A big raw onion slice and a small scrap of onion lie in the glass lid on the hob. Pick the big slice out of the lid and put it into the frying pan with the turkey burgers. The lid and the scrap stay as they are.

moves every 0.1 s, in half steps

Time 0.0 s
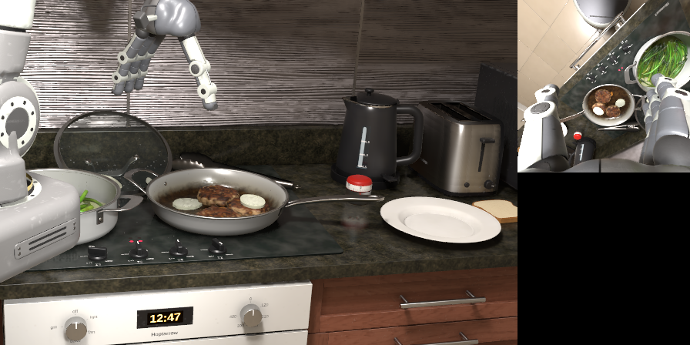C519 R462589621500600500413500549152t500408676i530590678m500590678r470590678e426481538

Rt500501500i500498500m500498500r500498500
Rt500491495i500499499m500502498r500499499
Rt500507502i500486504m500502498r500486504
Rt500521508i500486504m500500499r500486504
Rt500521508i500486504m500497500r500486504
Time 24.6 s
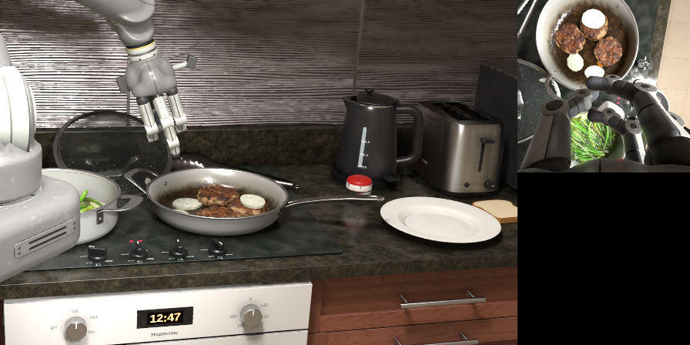C519 R459624663529595509529500404062t500479676i530484652m500565678r470484652e380521587

hold
hold
hold
hold
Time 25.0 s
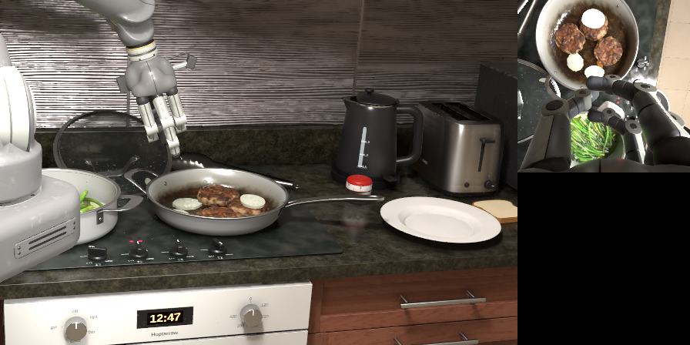C519 R459624663529595509529500404062t500479676i530484652m500565678r470484652e380521587

hold
hold
hold
hold
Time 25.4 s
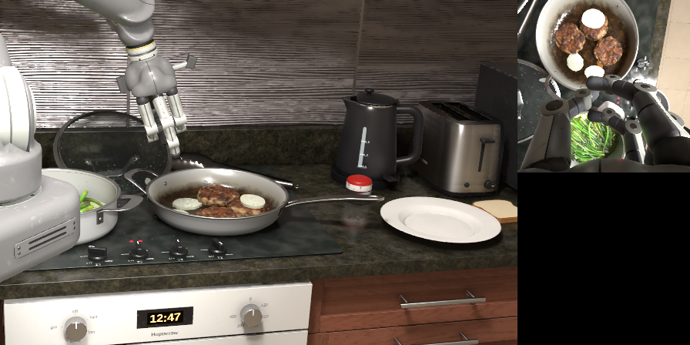C519 R459624663529595509529500404062t500479676i530484652m500565678r470484652e380521587

done
